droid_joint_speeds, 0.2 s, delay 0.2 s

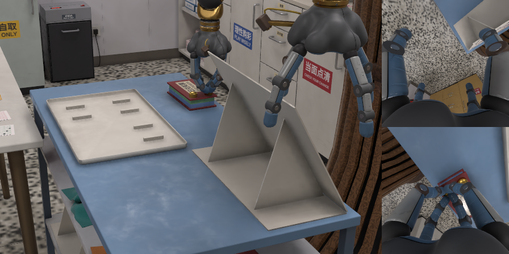R joints 107 45 -137 114 29 -79 117, 368 -319 61, 1 1 -100, 12 -99 -1, 6, tips 0 -12 175, 14 -7 176, 10 14 176, -11 15 175. L joints -30 51 83 102 -52 -103 26, 612 452 298, 0 0 -100, 0 -100 0, 195, tips 0 110 179, 110 0 179, 0 -110 179, -110 0 179. Torso joints 666. Base. Camera 1330 1234 689, -46 -80 -38, -87 50 1

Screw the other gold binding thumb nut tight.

[-0.17, 0.11, 0.01, 0.04, 0.06, 0.03, -0.28, 1.00, 0.000, -0.005, 0.005, 0.010, -0.015, 0.005, 0.025, 0.010, 0.005, -0.009, 0.030, 0.000, 0.00, 0.00, 0.00, 0.00, 0.00, 0.00, 0.00, 0.00, 0.000, 0.000, 0.000, 0.000, 0.000, 0.000, 0.000, 0.000, 0.000, 0.000, 0.000, 0.000, 0.001, 0.000, 0.000, 0.00]
